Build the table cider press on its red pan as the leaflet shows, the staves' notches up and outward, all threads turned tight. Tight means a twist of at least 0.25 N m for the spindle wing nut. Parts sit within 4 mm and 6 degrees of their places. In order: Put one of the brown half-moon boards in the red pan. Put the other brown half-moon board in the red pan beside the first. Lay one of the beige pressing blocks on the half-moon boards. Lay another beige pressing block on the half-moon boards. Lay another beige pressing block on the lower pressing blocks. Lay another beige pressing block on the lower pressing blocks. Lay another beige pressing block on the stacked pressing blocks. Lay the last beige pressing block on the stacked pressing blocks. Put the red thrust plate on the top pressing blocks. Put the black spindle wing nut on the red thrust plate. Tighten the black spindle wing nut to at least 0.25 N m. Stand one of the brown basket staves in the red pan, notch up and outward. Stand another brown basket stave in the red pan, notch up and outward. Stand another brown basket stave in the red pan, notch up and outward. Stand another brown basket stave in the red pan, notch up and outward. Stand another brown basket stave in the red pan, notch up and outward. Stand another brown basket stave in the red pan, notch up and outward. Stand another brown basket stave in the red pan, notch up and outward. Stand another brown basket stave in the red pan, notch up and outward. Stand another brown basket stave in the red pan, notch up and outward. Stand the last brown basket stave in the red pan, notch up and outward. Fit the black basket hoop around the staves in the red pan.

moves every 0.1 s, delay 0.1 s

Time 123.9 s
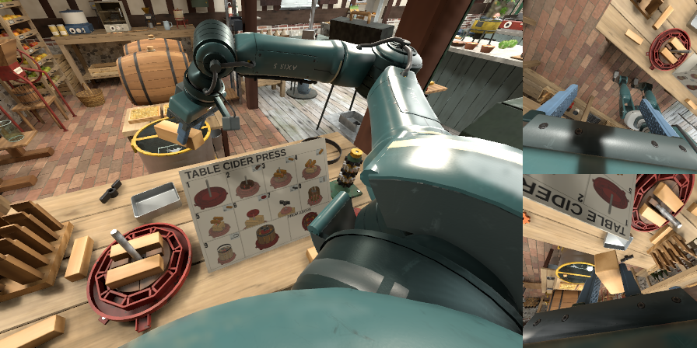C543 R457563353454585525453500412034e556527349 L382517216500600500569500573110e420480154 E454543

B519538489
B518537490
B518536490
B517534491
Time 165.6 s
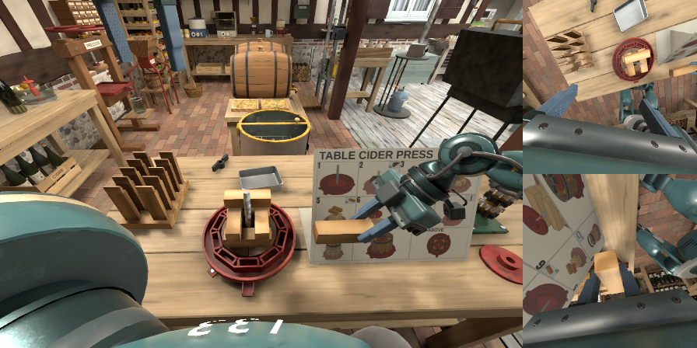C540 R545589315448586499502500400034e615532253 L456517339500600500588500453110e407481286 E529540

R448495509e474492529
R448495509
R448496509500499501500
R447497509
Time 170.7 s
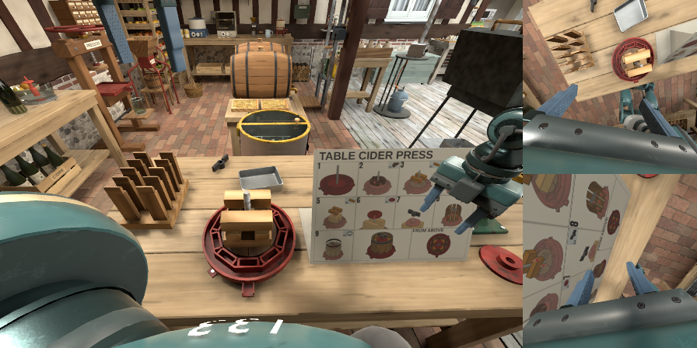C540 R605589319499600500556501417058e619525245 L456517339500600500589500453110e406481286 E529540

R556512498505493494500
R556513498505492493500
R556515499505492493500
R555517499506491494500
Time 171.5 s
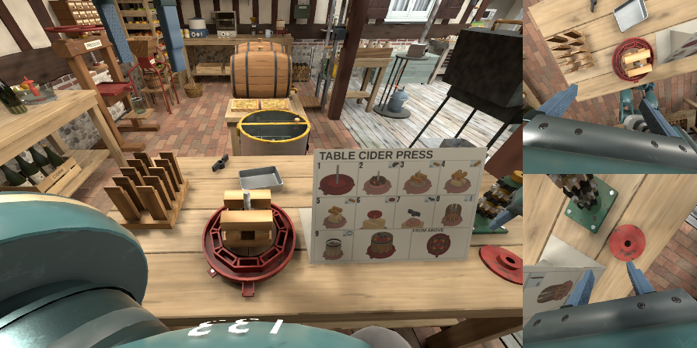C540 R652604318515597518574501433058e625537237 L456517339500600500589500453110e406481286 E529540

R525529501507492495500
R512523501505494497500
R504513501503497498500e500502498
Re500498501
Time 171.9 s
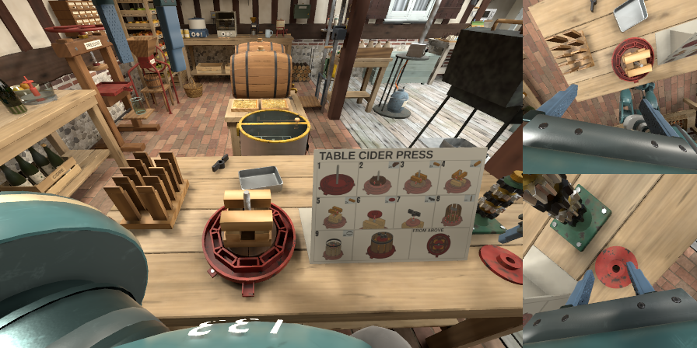C540 R662615318519594527581500441058e625542236 L456517339500600500588500453110e406481286 E529540

hold
hold
hold
hold
R501506495500502500500
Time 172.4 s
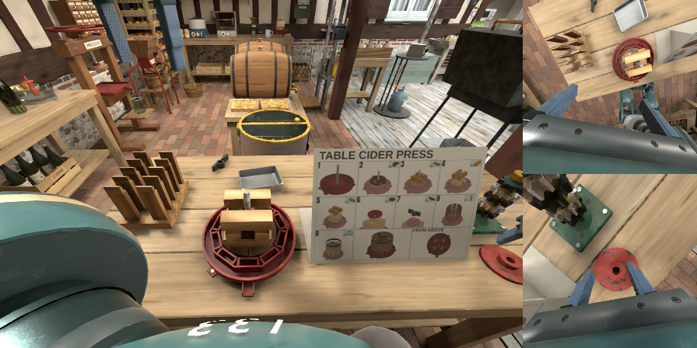C540 R662615318520594528581500442058e625541236 L456517339500600500589500453110e407481286 E529540

R502513491500503500500
R502520492
R500523496500501500500
R500521499
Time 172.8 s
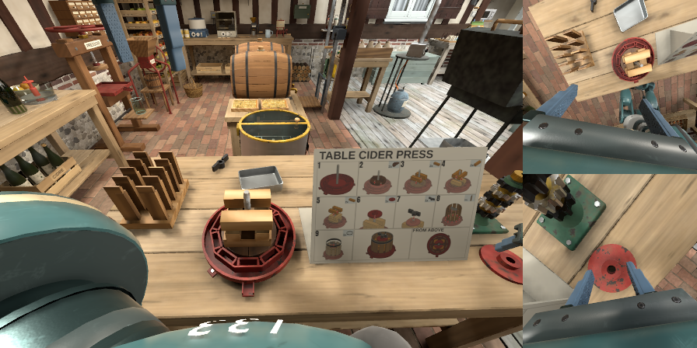C540 R662622315521594527579500439058e625545235 L456517339500600500589500453110e407481286 E529540

R500516500
R499508500
hold
hold
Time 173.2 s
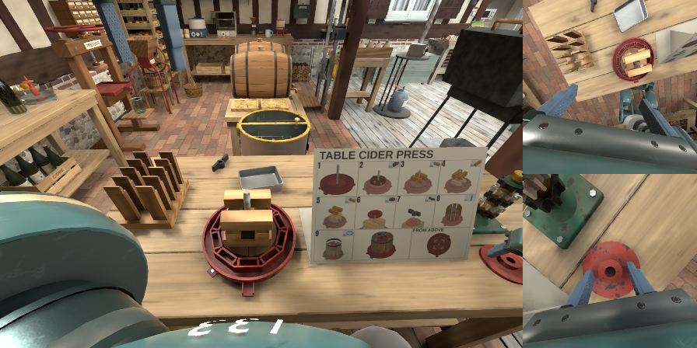C540 R662627315521594527579500439058e624547236 L456517339500600500589500453110e407481286 E529540

R501499500500500500460
R501500500500500500460
R500500500500500500460
R500500500500500500460
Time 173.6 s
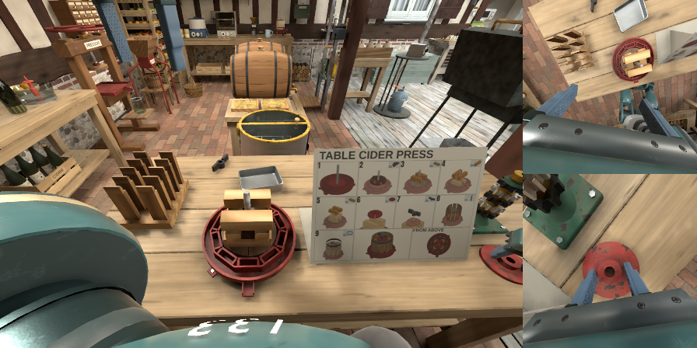C540 R662627315521594527579500439040e624547236 L456517339500600500589500453110e407481286 E529540

R500500500500500500460
hold
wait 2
R500487500
R499472501
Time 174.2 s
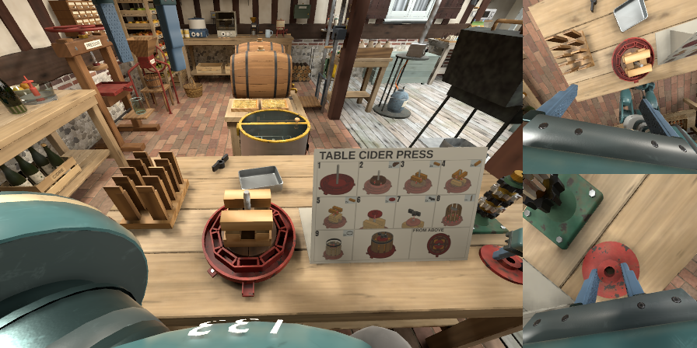C540 R662627315521594527579500439039e625546235 L456517339500600500589500453110e406481286 E529540

R495454503501499499500
R486446502501497499500
R475448503501495500500
R465454504500493500500
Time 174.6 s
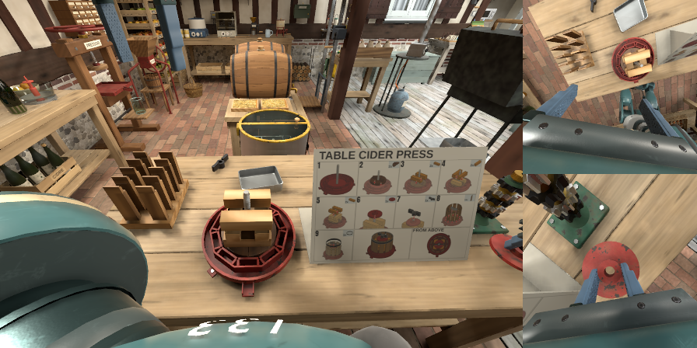C540 R658608315521594528581500441039e627536230 L456517339500600500589500453110e406481286 E529540

R457461506500491500500
R453465506500490500500e500481494
R449469506500490500500e498481500
R448472506500490500500
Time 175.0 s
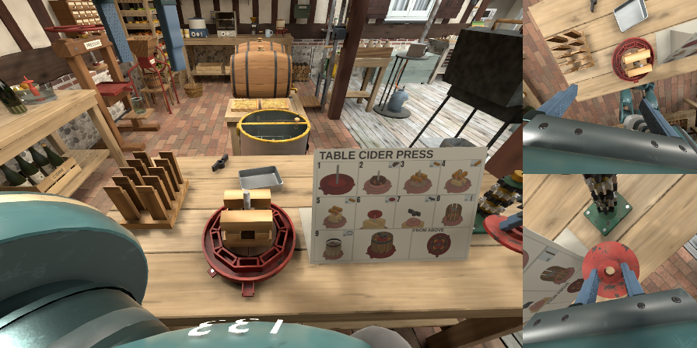C540 R640593318517594530588500453039e627528227 L456517339500600500588500453110e406481286 E529540

R447476506500489500500
R446476507501489500500
R445478507500489501500
R445480506500489501500
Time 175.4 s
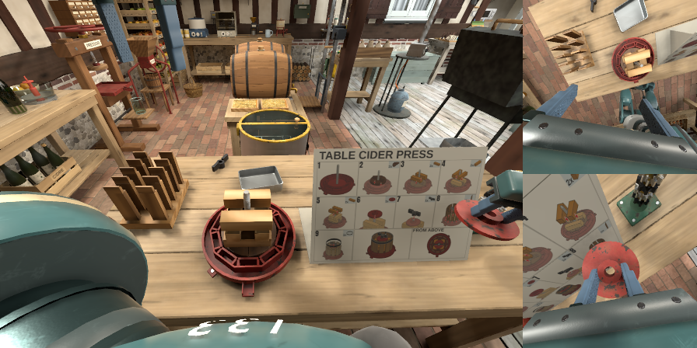C540 R617583321512594533594500467039e625523230 L456517339500600500589500453110e406481286 E529540

R445482506500488500500e491486516
R445482506501488500500e489486519
R445483506500489500500e488489521
R445484506500489500500e486490523
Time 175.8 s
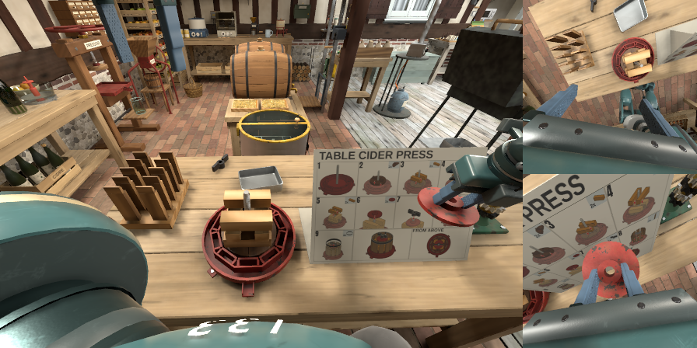C540 R593576323506594534599500483039e621518238 L456517339500600500588500453110e406481286 E529540

R445485506500489500500e483488524
R444486506500489500500e481488525
R444486506501488500500e479490526
R444486506501488501500e477490526
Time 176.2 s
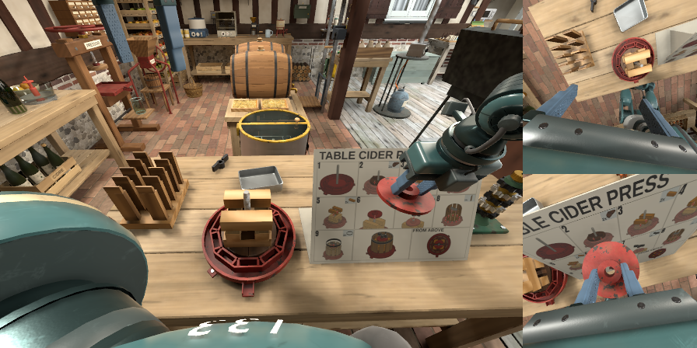C540 R569570326501594534600499500039e613514249 L456517339500600500589500453110e406481286 E529540

R444488506500489501500e475491526
R444489506500489500500e472492527
R444489506501488500500e470494526
R444489506501488500500e468495525
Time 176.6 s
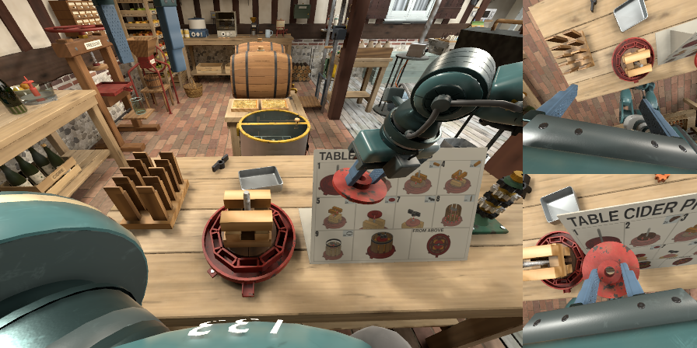C540 R545566329495594534599500517039e601511261 L456518339500600500588500453110e406481286 E529540

R444490506500489500500e465496524
R443491506500489501500e463496523
R443492506500488501500e462498521
R443492506501488500500e459500520
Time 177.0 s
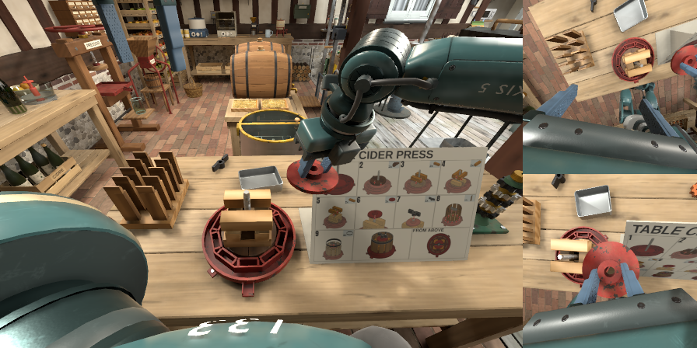C540 R520563332488594532594500534039e585509271 L456517339500600500588500453110e406481286 E529540

R444495506501488500500e457502518
R446498505500489501500e458504515
R458511504500492501500
R473525502501495500500
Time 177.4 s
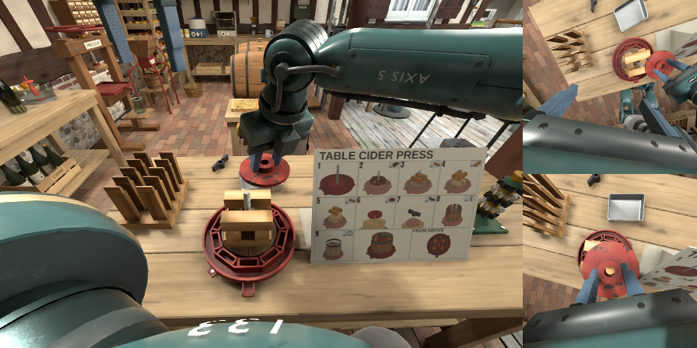C540 R497562334483594529587500549039e567512277 L456517339500600500589500453110e407481286 E529540

R489528501501497500500
R498523500
R501512500
hold
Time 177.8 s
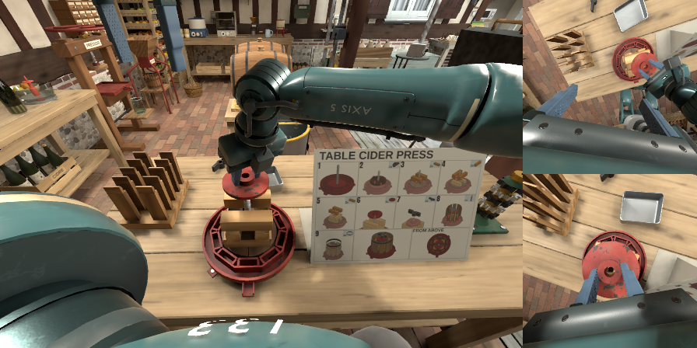C540 R492573335482594529585500552039e565516279 L456517339500600500589500453110e406481286 E529540

hold
hold
hold
R500506498
R500513497
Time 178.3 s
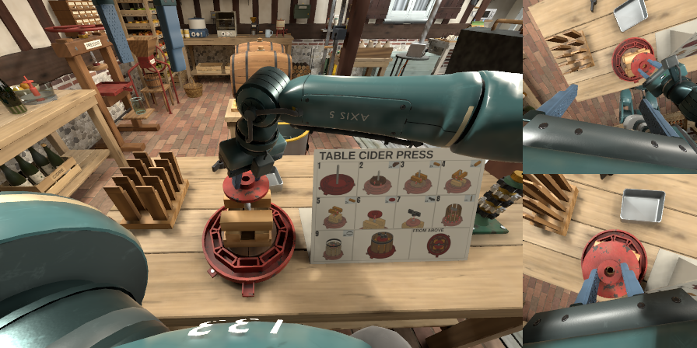C540 R492573335482594529585500552039e565517280 L456517339500600500589500453110e406481286 E529540

R500514497
R500509498
R500504499
hold
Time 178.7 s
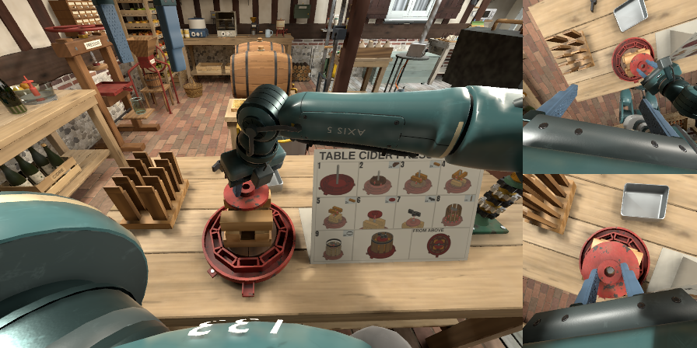C540 R492579334482594529585500552039e566519280 L456517339500600500589500453110e406481286 E529540

hold
hold
R500509500
R500519500
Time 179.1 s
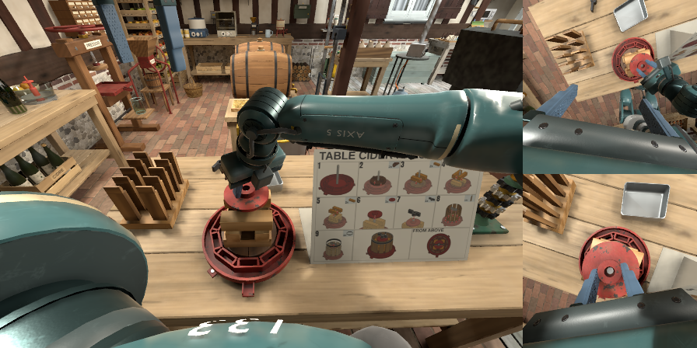C540 R492581334482594529585500552039e566520280 L456517339500600500589500453110e406481286 E529540

R500521499
R500517499500500500513
R500509499
hold
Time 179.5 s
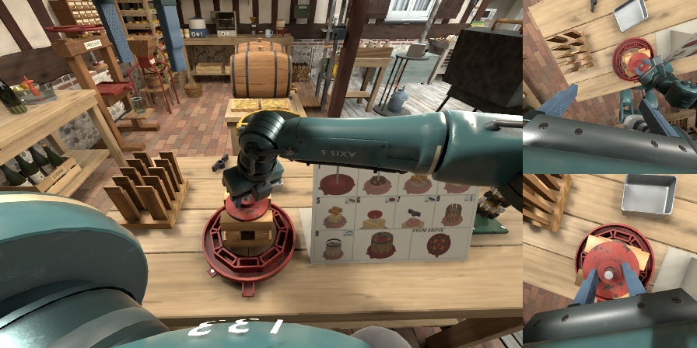C540 R492588334482594529585500552052e565523281 L456517339500600500589500453110e406481286 E529540

hold
hold
hold
R500488500499501500500
R502475499499503500500
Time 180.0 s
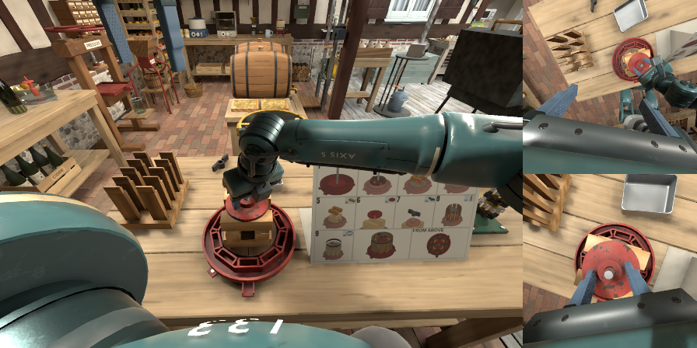C540 R492587334482594529586500552052e565523281 L456517339500600500588500453110e406481286 E529540

R508463495499508499500
R516457489498513498500
R524457483496516498500
R531463478496517498500e521470483
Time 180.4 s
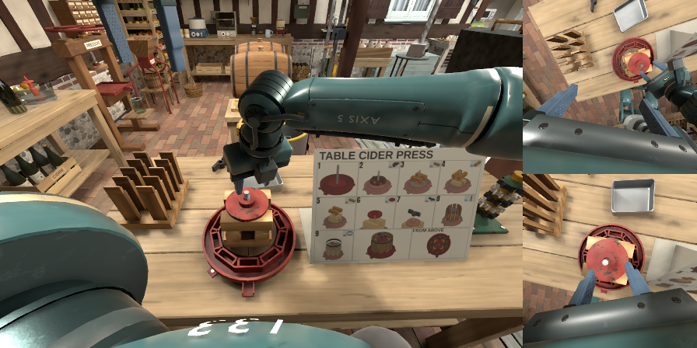C540 R498570330489595528593500537052e569512277 L456517339500600500589500453110e407481286 E529540

R535468474496517499500e526472480
R538472471496516499500e529476478
R539476470496516499500
R541478469496516499500
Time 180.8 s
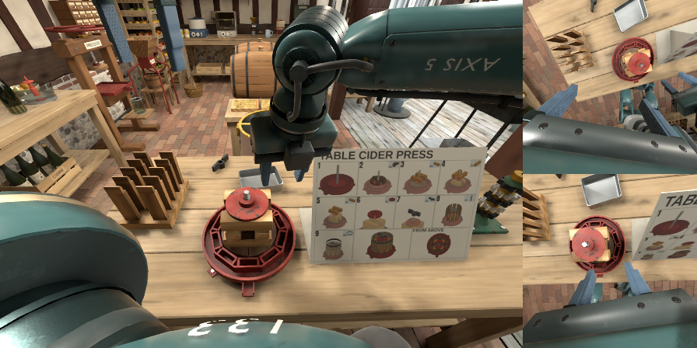C540 R514557318496597525599500513052e581501268 L456517339500600500589500453110e406481286 E529540

R541481468496516499500
R542483467496515500500
R542485467496515500500e532490468
R542486467496515500500e530491466
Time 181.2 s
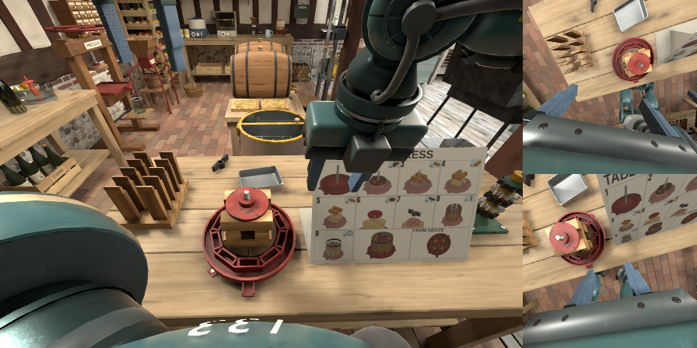C540 R531549304501598521600501490052e596496255 L456517339500600500588500453110e406481286 E529540

R542488467496515500500e530495464
R543489467495516500500e529499463
R543490467495516501500e528502461
R543490466496516501500
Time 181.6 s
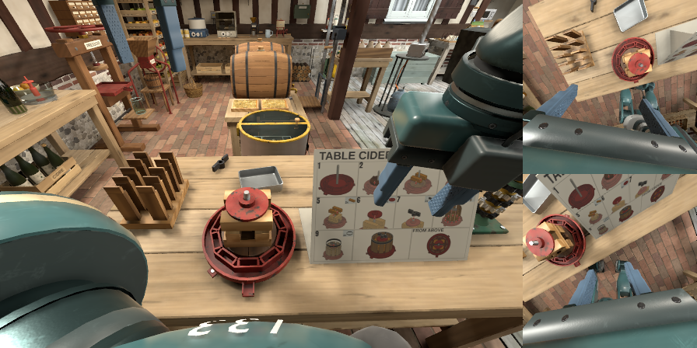C540 R549544289504599514595501468052e609495239 L456517339500600500589500453110e406481286 E529540

R543492465496516501500
R542493466496516501500
R542494466496517501500e520512455
R542495467496517502500e517514454
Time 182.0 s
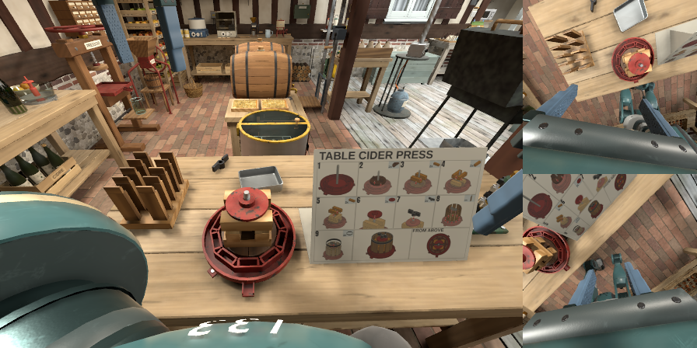C540 R567541275505600508584500446052e619500220 L456517339500600500589500453110e406481286 E529540

R540496467496518502500
R538498470496518502500
R531501475496518503500
R524503481497517503500
